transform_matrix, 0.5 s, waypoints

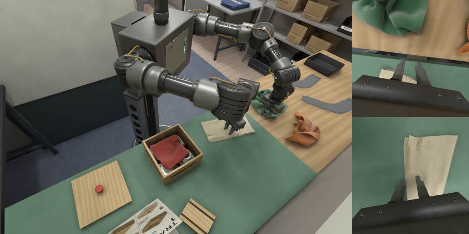R 490 -51 900, -1 -1 -100, -82 57 0, 28. L 643 159 899, 0 0 -100, 81 -59 0, 28. Base. Camera 468 -664 1639, -28 58 -77, 88 47 4
right matrix: -0.574 -0.819 -0.009 0.490 -0.819 0.574 -0.005 -0.051 0.009 0.004 -1.000 0.900; gripper: 0.028
left matrix: 0.585 0.811 -0.004 0.643 0.811 -0.585 0.001 0.159 -0.001 -0.003 -1.000 0.899; gripper: 0.028
base: 0.000 0.000 0.000

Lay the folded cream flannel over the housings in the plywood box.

right matrix: -0.575 -0.818 -0.005 0.487 -0.818 0.575 -0.001 -0.055 0.004 0.003 -1.000 0.901
left matrix: 0.586 0.811 0.000 0.641 0.811 -0.586 0.005 0.154 0.004 -0.003 -1.000 0.901
base: -0.001 0.000 -0.003
